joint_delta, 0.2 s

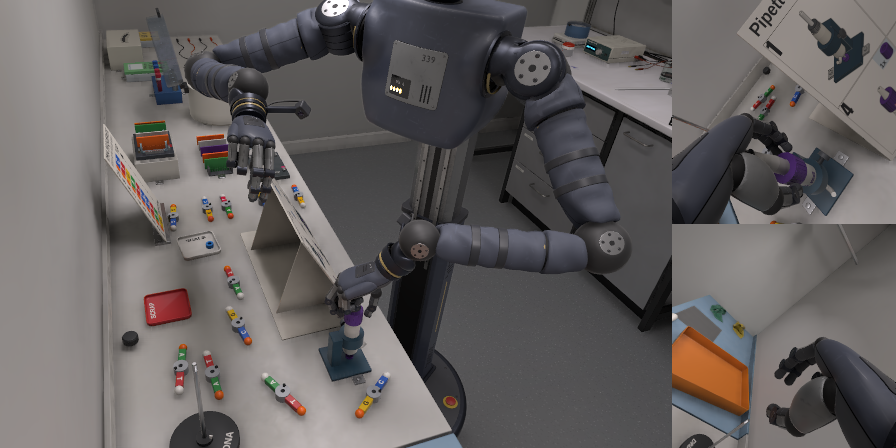R joints 57 48 -61 123 39 -40 23, 537 -45 428, 49 30 -82, 46 70 54, 31, tips 15 23 124, 24 70 126, 6 70 125, -10 40 66, -21 39 59. L joints 28 44 -62 115 42 -52 4, 405 87 147, 0 1 -100, -55 84 1, 40, tips 15 -19 125, 24 -74 125, 7 -74 125, -10 -41 63, -22 -39 58. Torso joints 901. Base. Camera 1081 496 902, -68 -47 -57, -60 80 6

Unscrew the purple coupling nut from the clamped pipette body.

R498501499499500502499501t500500500m500500500r500500500l500500500 L638512383423779547175499t500500500i500500500m500500500r500500501l500500501 T501 B500500500
